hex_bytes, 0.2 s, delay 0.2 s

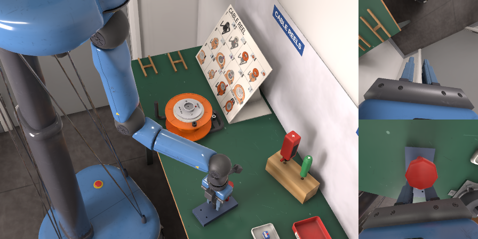R 127 1446 836, 0 100 0, 74 0 -68, 30. L -329 1289 1652, 5 99 14, -94 0 35, 24. Base. Camera 1496, 0 77 64, 100 0 0

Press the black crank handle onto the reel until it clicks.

7FE7FE7BF800800800FF6800800800800800800BF0800800800
